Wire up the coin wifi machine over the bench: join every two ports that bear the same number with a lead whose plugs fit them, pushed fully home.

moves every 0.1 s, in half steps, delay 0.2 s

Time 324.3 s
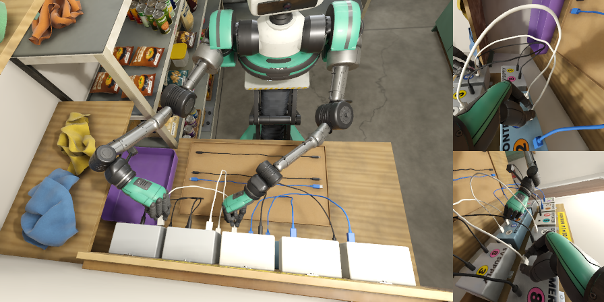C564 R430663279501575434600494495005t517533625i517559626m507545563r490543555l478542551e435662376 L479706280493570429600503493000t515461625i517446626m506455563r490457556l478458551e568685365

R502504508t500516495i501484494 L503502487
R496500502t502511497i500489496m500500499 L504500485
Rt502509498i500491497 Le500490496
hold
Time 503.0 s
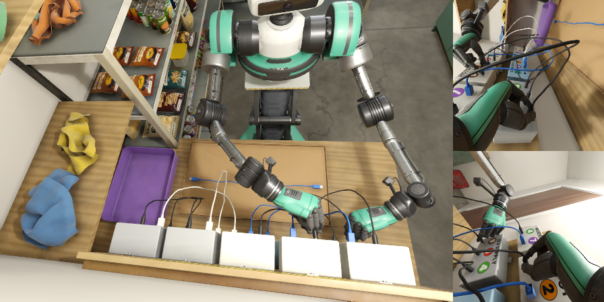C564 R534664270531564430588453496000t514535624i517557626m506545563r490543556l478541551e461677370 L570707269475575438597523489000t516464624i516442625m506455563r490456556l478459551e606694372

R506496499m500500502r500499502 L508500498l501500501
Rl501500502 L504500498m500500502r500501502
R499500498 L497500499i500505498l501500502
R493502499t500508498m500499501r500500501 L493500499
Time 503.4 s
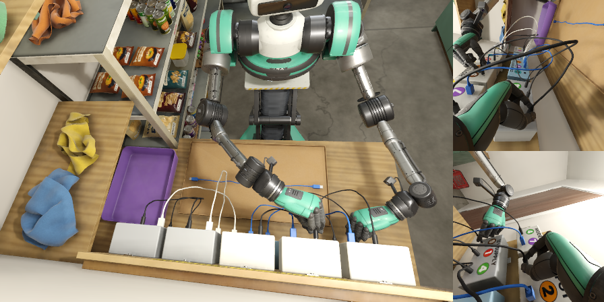C564 R535664270531564430588453496001t515535625i516557626m506545564r490542557l478541552e462677370 L571707268475575439597524489001t515465624i516442625m506455564r490457557l478459552e606694372

R490504498l500499501 L491498500
R495502498 L496498500
R501500497t501509498i502491497 L502500499
R505498497t501510497i502490496m500501499r500500499l500501499 L505502497
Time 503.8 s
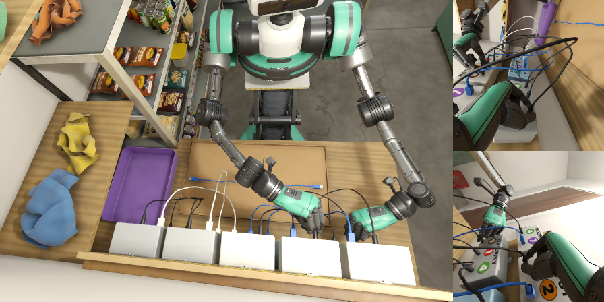C564 R534664270531564430588453496001t515535625i516557626m506544565r490542558l478541553e461677370 L570707269475575438597523489001t516464624i516442625m506455565r490458558l479459553e606694372

R507496496t501512496i502488496m500501498r500501498 L505502497
R503498496t501514496l500501498
R499500498t501515495i502487495 L499500498
R495502498i502486495m500500499 L496498497
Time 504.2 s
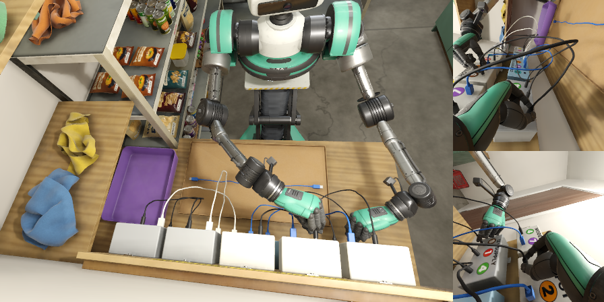C564 R535664270531564430588453496001t516535625i516557626m506545564r490543557l478541552e462677370 L571707268475575439597523489001t515464624i516442625m506455565r490458558l479459553e606694372

R495502498t500514495r499500499 L495498498
R498502496t500513496i502487496 Lt500493498i501507499
Rt500514495i502486495 L501502497t499491497i501508498r500500499l500500499
R502500495t501514495 L502502495t500490497i502509497m500500499r500500498
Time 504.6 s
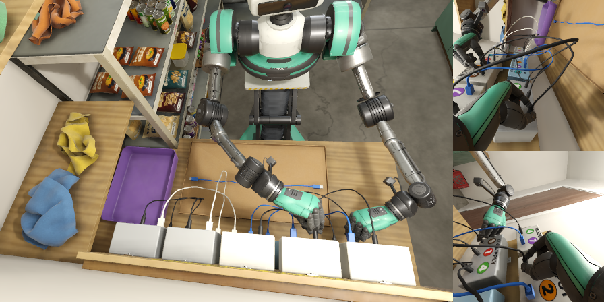C564 R534664270531564430588453496000t515536625i516557626m506545563r490543556l478542551e462677370 L570707268475575439597523489001t516465624i516442625m506455565r490458558l479459553e606693372

R501500493 L501500493t500489496i502510496m500500498l500500498
L499500494t500488496i502511496r499499498
Lt500487496i501512496
hold
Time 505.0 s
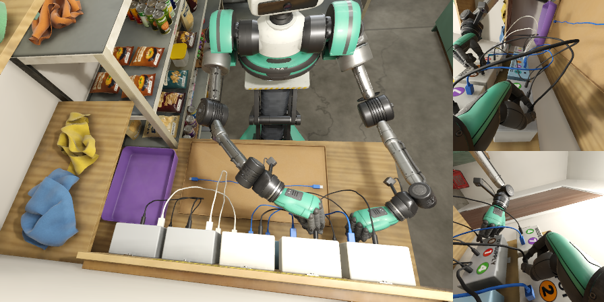C564 R535664270531564430588453496000t516535624i516557626m506545563r489543556l478542551e462676370 L571707268475575439597523489000t516464624i517443625m507455564r490458557l478459552e605693372

hold
R499502494
L500500496
L500500500
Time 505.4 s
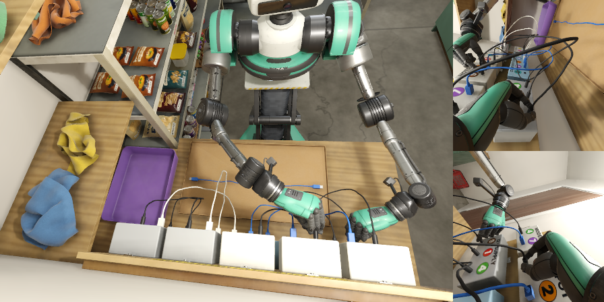C564 R535664270531564430588453496000t516535624i516557626m506545563r489543556l478542551e462676370 L571707268475575439597523489000t516464624i516443625m507455563r490457556l478459551e605693372

L500502504
L500502504
L502502504t500492497i501509497
L500502500t500495498i501505498
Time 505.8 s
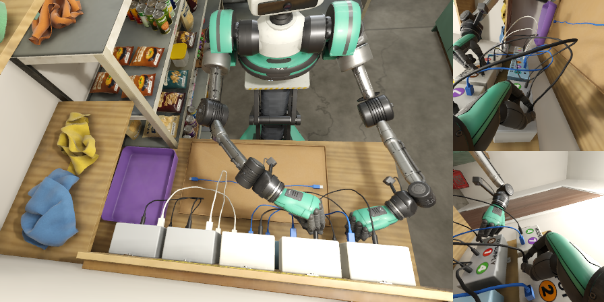C564 R535664270531564430588453496000t516535624i516557626m506545563r489543556l478542551e462676370 L571707269475575438597523489000t515464624i516442625m507455563r490457556l478459551e606694373

L498502496m500500501r500501501l500500501
Rt499514495 L499500494m500500502r500501502
L499500494l501500502
L499500494
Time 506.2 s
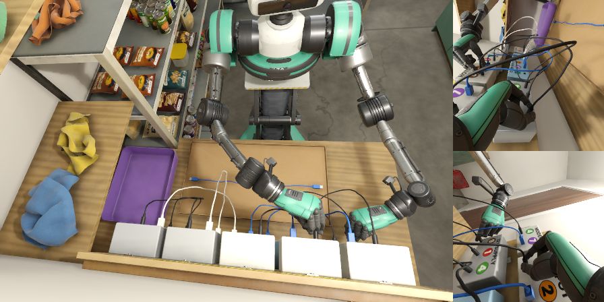C564 R535664270531564430588453496000t516535624i516557626m506545563r489543556l478542551e462676370 L571707269475575438597524489001t515464624i516442625m507455564r490458557l478459551e606694373

hold
hold
Lt501493498i501507498
Lt501495499i501506499
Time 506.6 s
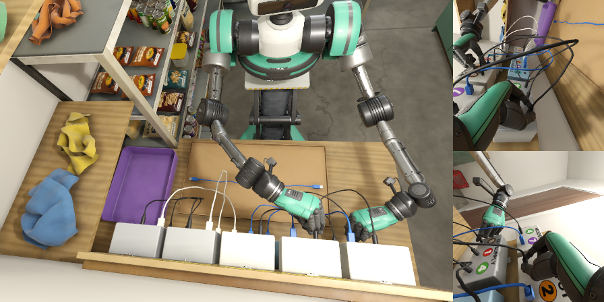C564 R535664270531564430588453496001t516535624i516557626m506545563r489543556l478542551e462676370 L571707268475575438597523489000t515464624i516442625m507455565r490458558l479459553e605693372

hold
L499502498503498501500
L500502500504496500500t500493498
L501502502508494498500t500494498i500505498
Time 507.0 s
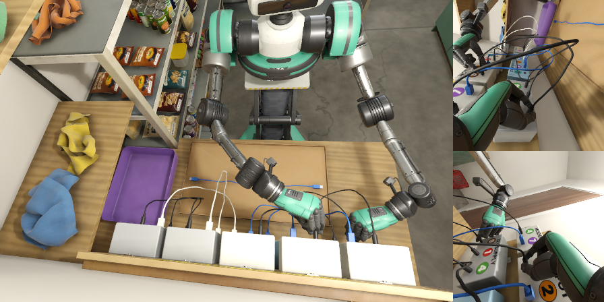C564 R535664270531564430588453496000t515535624i516557626m506545563r489543556l478542551e462676370 L571707268475575439597524489001t516465624i516442626m507455565r490458558l479459553e605693372

L500500500513490498500
L499500498511492499500
L500500496507496501500
L499500494
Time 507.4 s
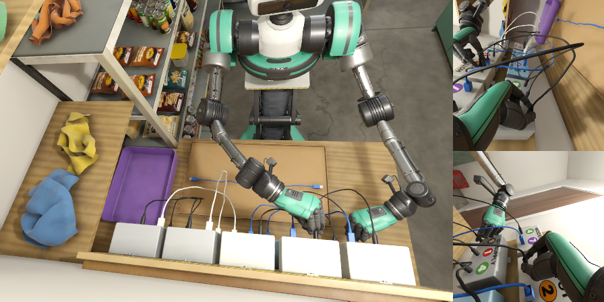C564 R535664270531564430588453496001t516535624i516556626m506545563r489543556l478542551e462676370 L571708269479579442597523496001t515464624i516442625m507455565r490458558l479459553e606693372

L498500492500500500500
hold
L499502494t500494498i501506498
L501502493t500492498i501508498
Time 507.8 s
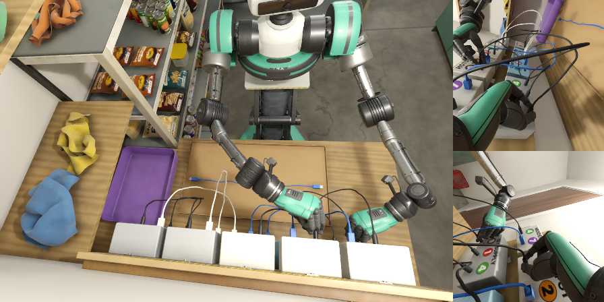C564 R535664270531564430588453496001t515535624i516557626m506545563r489543556l478542551e462676370 L571708268479580444597524497001t516464624i516442625m507455565r490458558l479459553e605692371

Lt499491497i501509497m500500499r500500499l500500499
Lt499490497i501510497m500500498r500499498
Lt499489497i502511496l500500498
Lt499488496i502513495
L501500497
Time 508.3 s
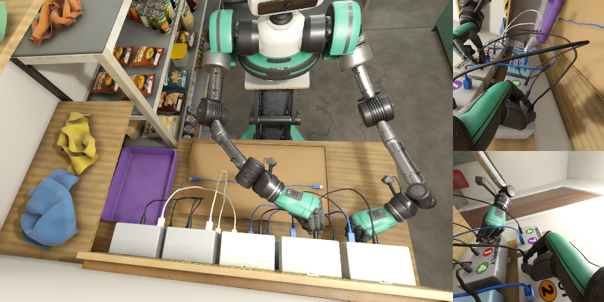C564 R535664270531564430588453496000t515535624i516557626m506545563r489543556l478542551e462676370 L571708268479580444597524497000t516464624i516442625m507455564r490458557l478459552e605692371

L501500502i502512496m500500499
L502500504502502499500
L502500504504508500500t500490497i502510497r500500499l500499500
L500498500506508499500t500494498i501507498
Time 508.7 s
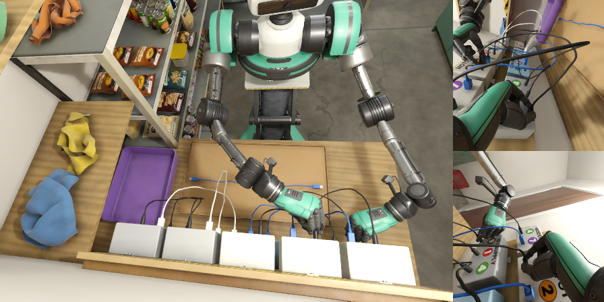C564 R535664270531564430588453496000t515535624i516556626m506545563r489543556l478542551e462676370 L571707268479580443597524497000t516464624i516443625m507455563r490457556l478459551e605692371

L498500496t501495499i501506498m500500501r500500501l501500501
Rt498514495i502486494 L500500496500502500500m500500502
Lr500501502l501501502
Lm500500502
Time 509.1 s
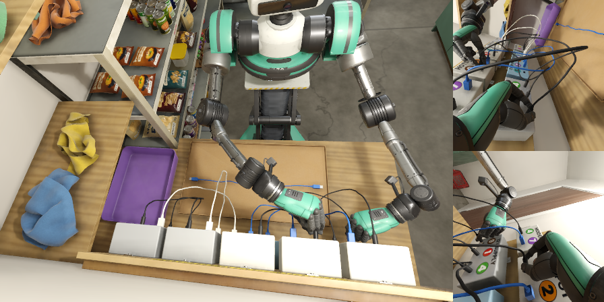C564 R535664270531564430588453496000t515535624i516556626m506545563r489543556l478542551e462676370 L571707269477582447597523494000t515464624i516442626m507455563r490457556l478458551e605690370

hold
hold
hold
hold
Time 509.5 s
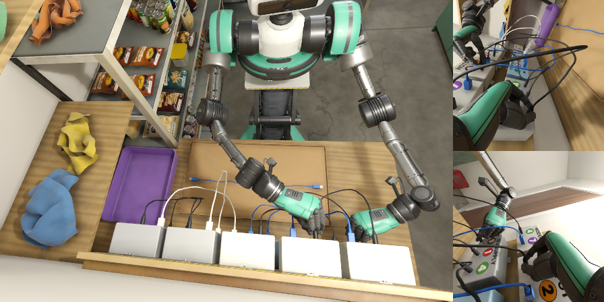C564 R535664270531564430588453496001t515535624i516556625m506545563r489543556l478542551e462676370 L571707269476581447597524493001t515465624i516442625m507455565r490458558l478459553e604690370

L500502496
hold
hold
hold
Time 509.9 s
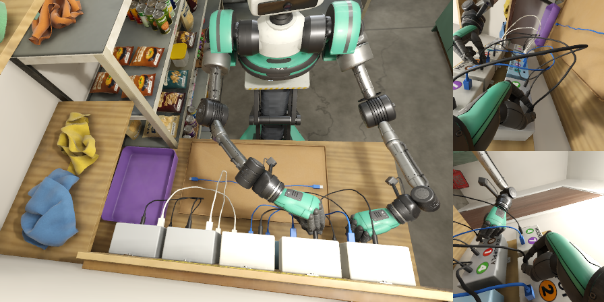C564 R535664270531564430588453496001t515535624i516556625m506545563r489543556l478542551e462676370 L571707268476581447597524493001t515465624i516442625m507455565r490458558l478459553e604689369

hold
L500500496
L502502495
L499502494
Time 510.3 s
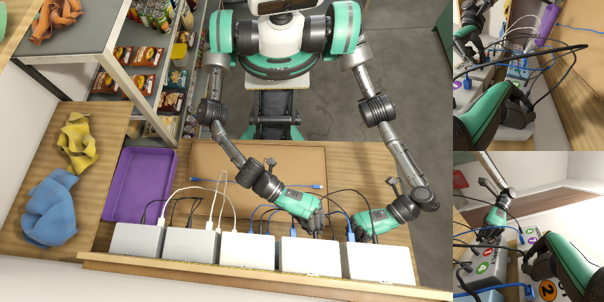C564 R535664270531564430588453496001t515535624i516556625m506545563r489543556l478542551e462676370 L571707268476581447597524493001t515465624i516442625m507455565r490458558l478459553e604689369

L499502494t500492498
L498500492t500491497i501507498m500500499
L500500491t500490496i501509497r500499499l500500499
L500502491t500489496i501510496m500500498r500499498
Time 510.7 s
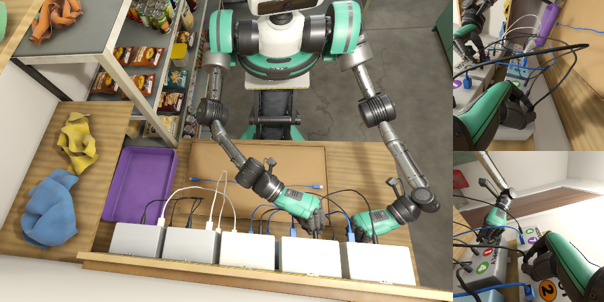C564 R535664270531564430588453496001t514535624i516556625m506545563r489543556l478542551e462676370 L571708268476581447597524493001t516464624i516442625m507455565r490458558l478459553e604688369

Lt500488496i502512496l500499498
hold
hold
L497500495498496501500i501512496m500500499
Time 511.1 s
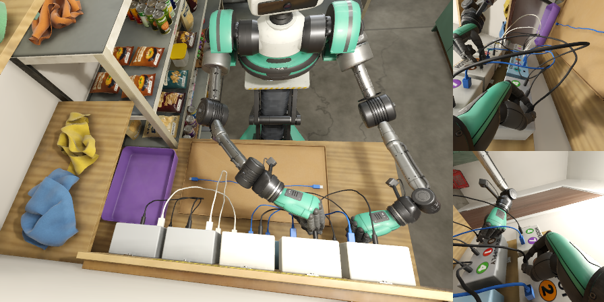C564 R535664270531564430588453496001t514535624i516556625m506545563r489543556l478542551e462676370 L571708267476581447597524493000t516464624i517443625m507455564r490457556l478459551e603688368

L496502497496492500500
L498504496494492501500
L498504496494492501500
L498504496494492501500
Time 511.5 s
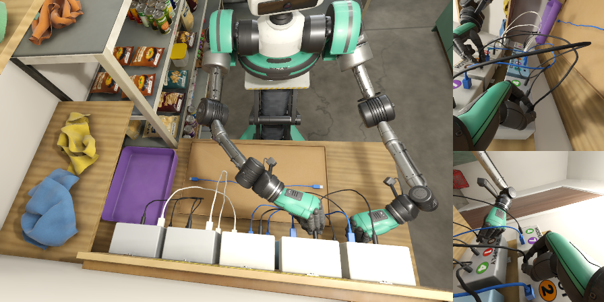C564 R535664270531564430588453496001t514535624i516556625m506545563r489543556l478542551e462676370 L571708267478580444597523495000t516464624i517443625m507455563r490457556l478458551e604690370

L498504496494492501500
Rt500515495i502487496 L500502496496494500500
hold
hold
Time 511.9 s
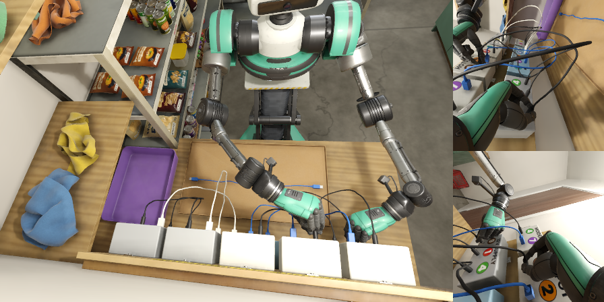C564 R535664270531564430588453496001t514535624i516556625m506545563r489543556l478542551e462676370 L570708267481578440597524499000t516464624i517443625m507455563r490457556l478458551e605694373

hold
L502500499
L501500502
L502500504
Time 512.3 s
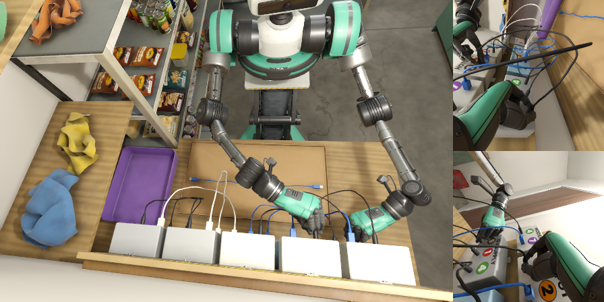C564 R535664270531564430588453496001t514535624i516556626m506545563r489543556l478542551e462676370 L570708267481577440597524500000t516464624i517443625m507455563r490457556l478458551e605695373

hold
Lt500491497i501508497
Lt500495499i500505499m500500501
L500500496m500500502r500500501l501501501
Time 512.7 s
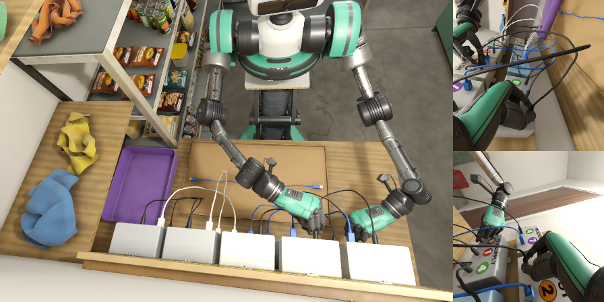C564 R535664270531564430588453496001t515535624i516556626m506545563r489543556l478542551e462676370 L570708268481577439597524500000t515464624i516443625m507455563r490457556l478458551e606696374

L499500494l501501502
Li501506498m500500502r500501502
Lt500493498i501507497
L500502496t500491497i501508497r499500500
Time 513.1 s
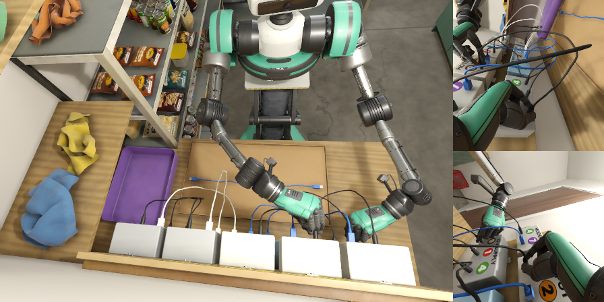C564 R535664270531564430588453496001t514535624i516556626m506545563r489543556l478542551e462676370 L570708268481577440597524500001t516465624i516442626m507455564r490457557l479459552e606695374

Lt500490497i501509497m500500499r500499499l500499499
Lt500489496i502510496m500500498r500499498
Lt500488496i502512496
Ll500500499
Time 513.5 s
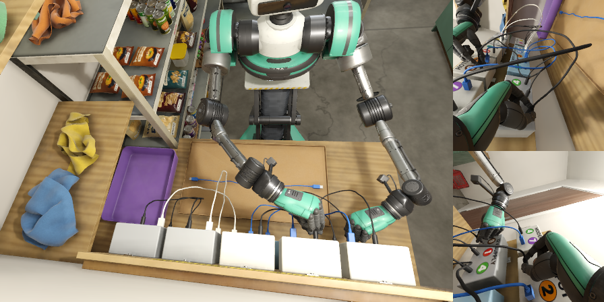C564 R535664270531564430588453496001t514535624i516556626m506545563r489543556l478542551e462676370 L570708268481577439597524500000t516464624i516443625m507455565r490457558l478459552e606695373

Lt500488496i502512496
hold
L500500500
L499502503
L499502503t500490497i501510496m500500499
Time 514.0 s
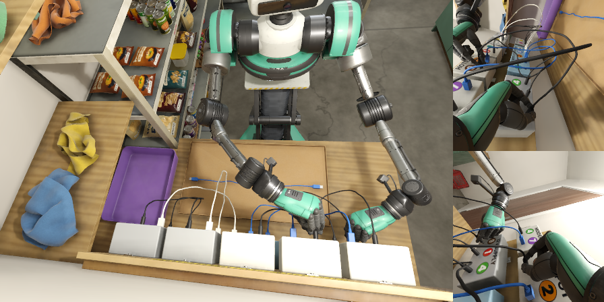C564 R535664270531564430588453496001t514535624i516556626m506545563r489543556l478542551e462676370 L570708268481577439597524500000t516464624i516443625m507455563r490457556l478458551e606695373

L498504501t500494498i501506498
Lt500495499i500505499m500500501l501500501
L498502496r500500501
L499500494i501506498m499500502r500501502l501501502
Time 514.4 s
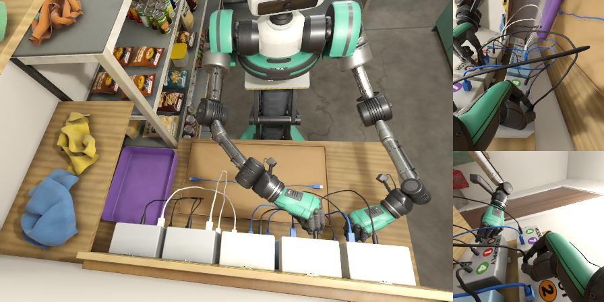C564 R535664270531564430588453496001t515535624i516556626m506545563r489543556l478542551e462676370 L570708268481577439597524500000t515464624i516442625m507455563r490457556l478458551e606696374

L499500494m499500502
L499500494
hold
Lt500493498i501506498
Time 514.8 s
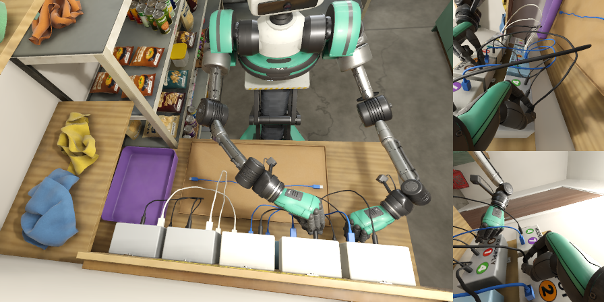C564 R535664270531564430588453496001t514535624i516556626m506545563r489543556l478542551e462676370 L570708268481577439597524500001t515465625i516442625m506455565r490458558l479459553e606696374

Lt500491497i501508497m500500499r500499499l500499499
Lt500488496i501510496
L500500496504502500500t501486495i502513495m500500498r500499498
L502498495509504500500t500485495i502515495l500500499
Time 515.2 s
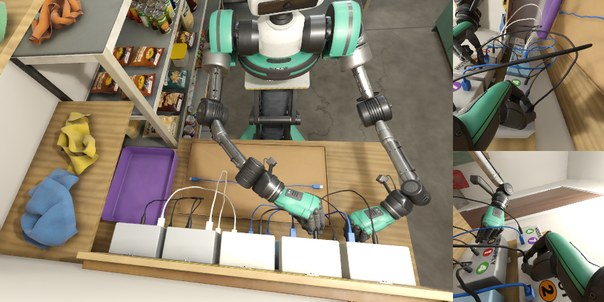C564 R535664270531564430588453496001t514535624i516556626m506545563r489543556l478542551e462676370 L570708268481577439597524500000t516464624i516443625m506455565r490458558l478459553e606695373

L501496493511504499500
L501498493511504499500m500500499
L500498491511506499500
L500498491509506500500
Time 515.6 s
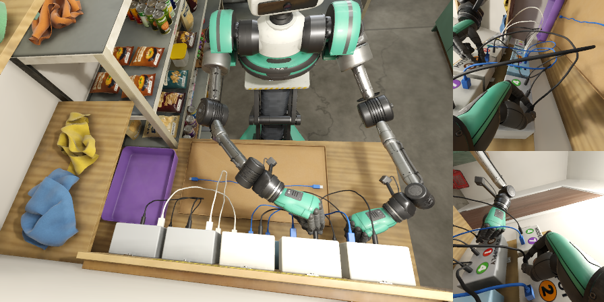C564 R535664270531564430588453496001t514535624i516556626m506545563r489543556l478542551e462676370 L570708267480581445597524499000t516464624i516443625m506455564r490457557l478459551e605692371

L500498491506502499500
hold
hold
L501500493
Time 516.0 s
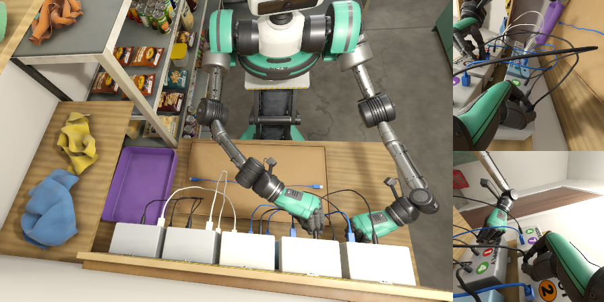C564 R535664270531564430588453496001t514535624i516556626m506545563r489543556l478542551e462676370 L570707267479584450597523498000t517464624i516443625m506455563r490457556l478459551e603687368

hold
hold
L501500497t498487495i502513495
L501502502t498488496i502512496
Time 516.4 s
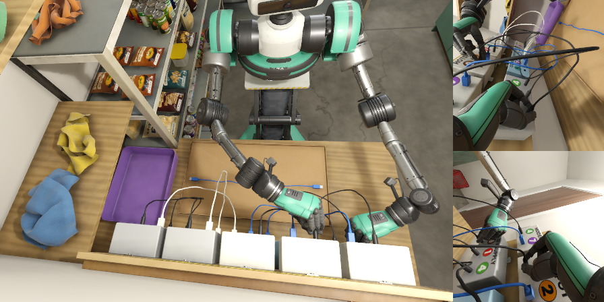C564 R535664270531564430588453496001t514535624i516556626m506545563r489543556l478542551e462676370 L570707267479584450597523498000t517464624i516443625m506455563r490457556l478459551e603687368

Lt498489496i502511496
L500504500i502510496
Lt499493498i501507498
L498502496t499494498i501505498
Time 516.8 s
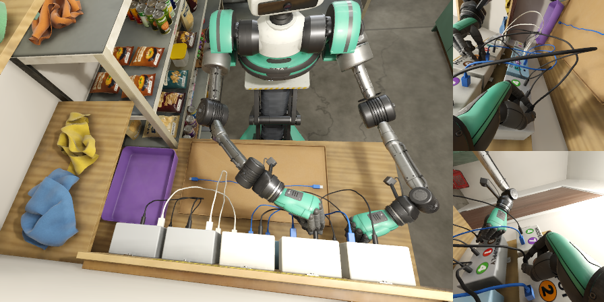C564 R535664270531564430588453496001t515535624i516556626m506545563r489543556l478542551e462676370 L570708268479584450597523498000t515464624i516443625m506455563r490457556l478459551e603688368

Lt499496499i500504499m500500502r500500501l501500501
L499500494t499495499r500501502l501500502
L499500494t499494498i501505498m500501502
Lt499493498i501507498m500500501
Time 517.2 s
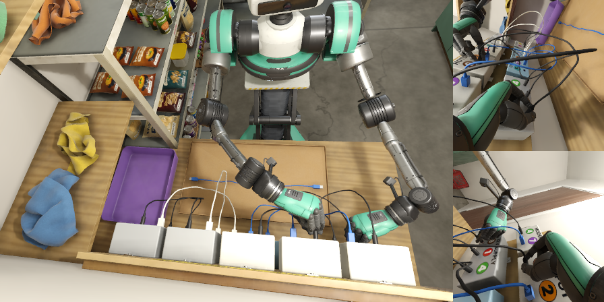C564 R535664270531564430588453496001t514535624i516556626m506545563r489543556l478542551e462676370 L570708268479584450597523498001t515465624i516443625m506455564r490457557l478459552e603688368

Lt499492497i501508497r500500499l500500499
Lt499491497m500499499
Lt500490497i502509497m500499498r499499498
L499502498l500499499
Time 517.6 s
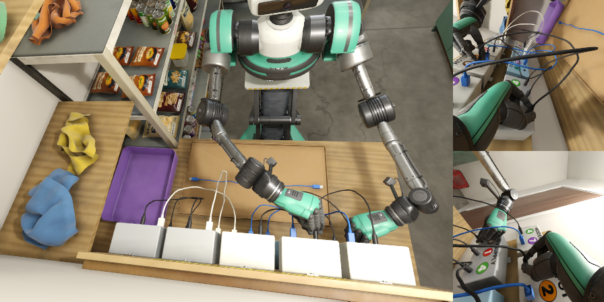C564 R535664270531564430588453496001t514535624i516556626m506545563r489543556l478542551e462676370 L570708267479584450597523498000t515464624i516443625m506456565r490458558l479459553e603688368

L500502500
Lt499492498i500507498m500500499
L501504497t499496499i500505499m500501500
L500504496t499497499i500504499m500501502r500501501l501501501
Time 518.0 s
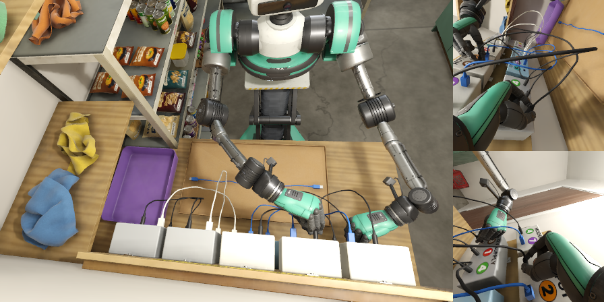C564 R535664270531564430588453496001t515535624i516556626m506545563r489543556l478542551e462676370 L570708267479584450597523498000t515463624i517443625m506455563r490457557l478458551e603688368

L499502494m500501503r500501502l501501502
L498500492t500495498m500501503r500501503l501501502
L498500492t500494498i501505498m500500502
L500500491t500493498i501506498m500499500r501500500
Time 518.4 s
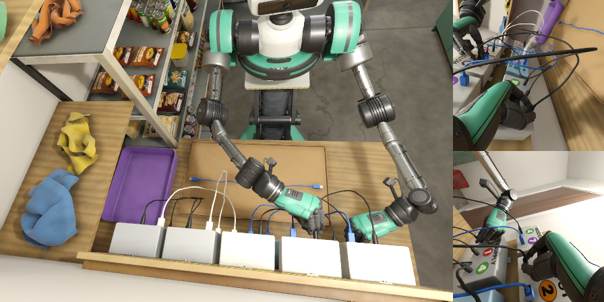C564 R535664270531564430588453496001t514535624i516556626m506545563r489543556l478542551e462676370 L570708267479584450597523498000t515464624i516443626m506456565r490458558l478459553e603688368

Li501507498m500499499r500499498l500500499
Li500504499m500500498
Lt500496499i500503499m500500498
Lt500498500i500500499m500500499
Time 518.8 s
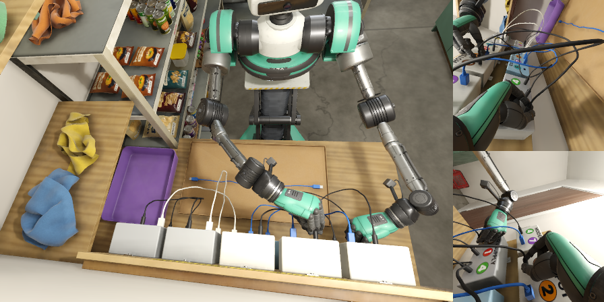C564 R535664270531564430588453496001t514535624i516556626m506545563r489543556l478542551e462676370 L570708266479584450597523498000t515461623i517447624m506455566r490458558l479459553e602686367

Lt500499500i500501500m500500501r500500501
Li500501500m500501502r500501502l501500501
Li500501500m500501502
L500502504m500500502l500501502
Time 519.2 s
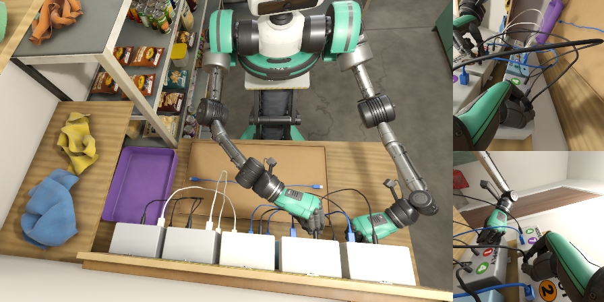C564 R535664270531564430588453496001t515535624i516556626m506545563r489543556l478542551e462676370 L570708266479584450597523498000t515460623i516446624m506455565r490458558l478459553e602686367

L502506513t500497499i500502499
L502514521499500498500t500498500
L502524526l501500500
L501540529500500496500t500502501i500498501m500501507r500501506l501501505
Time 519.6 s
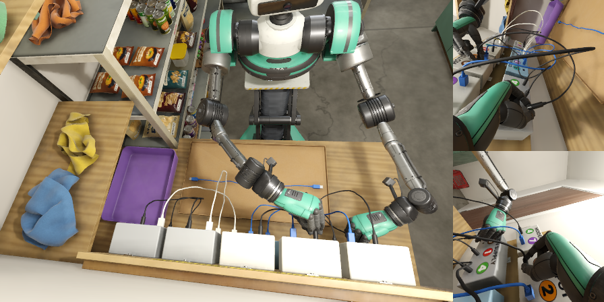C564 R535664270531564430588453496001t515535624i516556626m506545563r489543556l478542551e462676370 L570709268479584450597523498000t515460623i517447624m506456567r490459560l478460554e603688368

L500554531501498493500t500498501i500500502
L500570531500498491500i500501501r500501505
L498582532499498489500t500496500i500504500
L497590530499496489500t500495498i501506498
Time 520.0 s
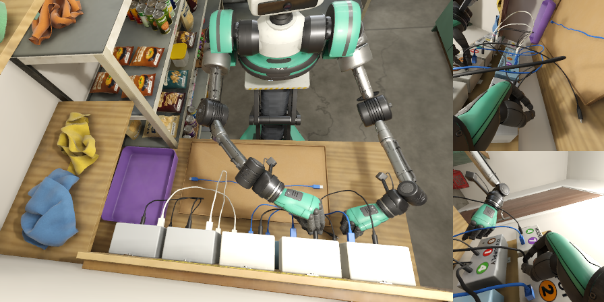C564 R535664270531564430588453496001t515535624i516556626m506545563r489543556l478542551e462676370 L570718275483584449598519499000t515460624i516445626m506457573r490460565l479461559e607697375

L496578524500496491500t501491497i502510497m500500497r500500498l500499498
L499544512t500493498i501508498r500500497l501500497
L500512500501500497500t501495498i501505498m500500497r500500497l501500497
Lm500500497r500500497l500500498
